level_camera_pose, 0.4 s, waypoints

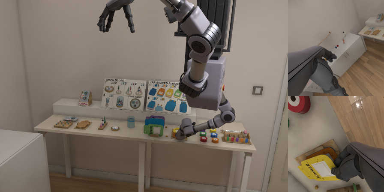R 310 870 1834, -24 26 94, 5 97 -25, 0, tips 15 41 123, 21 52 126, 5 52 124, -12 43 55, -28 40 51. L -98 29 982, 0 100 0, 93 0 -37, 96, tips 15 12 123, 26 -105 124, 5 -106 125, -16 -106 122, -40 -102 103. Base. Camera 1783, 1 29 96, 100 -2 0
R578718708476526594505597475000t500500500i500500500m500500500r500500500l500500500 L476507496500600500593500463096t500500500i500500500m500500500r500500500l500500500 B500500500

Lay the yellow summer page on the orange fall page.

R578720709477526594505597475000t506531483i498481491m500486491 B500500501
